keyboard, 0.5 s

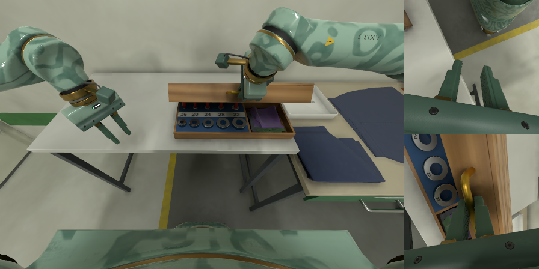R 127 275 363, 0 87 50, 0 -50 87, 10. L -237 321 227, 21 97 -15, -58 -1 -82, 28. Base. Head 0 54. Camera 479, 0 81 58, 100 0 0

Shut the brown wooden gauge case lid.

R> f31 s28 x3
